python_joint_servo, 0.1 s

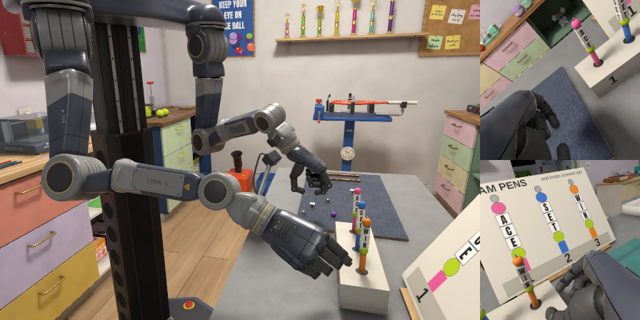R joints 22 26 -54 69 1 -23 78, 638 -25 96, 38 65 -66, 91 -39 14, 13, tips 15 27 124, 15 66 125, 7 43 75, -10 40 66, -22 39 60. L joints 2 0 -8 107 -19 -75 32, 451 217 84, 0 0 -100, -90 -44 0, 12, tips 18 -28 106, 17 -66 108, 7 -43 74, -10 -40 66, -22 -39 59. Torso joints 667. Base. Camera 826 -493 412, -64 72 -28, 75 66 -2
right.servo_j([0.375, 0.458, -0.934, 1.196, 0.015, -0.396, 1.360])
right.gripper.move(0.013)
right.move_thumb(0.015, 0.027, 0.124)
right.move_index(0.015, 0.066, 0.125)
right.move_middle(0.007, 0.043, 0.075)
right.move_ring(-0.010, 0.040, 0.066)
right.move_little(-0.022, 0.039, 0.060)
left.servo_j([0.027, -0.004, -0.139, 1.864, -0.340, -1.302, 0.560])
left.gripper.move(0.012)
left.move_thumb(0.018, -0.028, 0.106)
left.move_index(0.017, -0.066, 0.108)
left.move_middle(0.007, -0.043, 0.074)
left.move_ring(-0.010, -0.040, 0.066)
left.move_little(-0.022, -0.039, 0.059)
torso.move(0.667)
base.move(0.000, 0.000, 0.000)

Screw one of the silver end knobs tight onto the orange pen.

right.servo_j([0.370, 0.461, -0.929, 1.190, 0.010, -0.395, 1.364])
right.move_middle(0.006, 0.043, 0.074)
right.move_little(-0.021, 0.039, 0.059)
left.servo_j([0.062, -0.112, -0.100, 1.856, -0.322, -1.170, 0.524])
left.gripper.move(0.013)
left.move_thumb(0.018, -0.027, 0.107)
left.move_index(0.017, -0.067, 0.108)
left.move_middle(0.007, -0.044, 0.074)
left.move_little(-0.021, -0.039, 0.059)
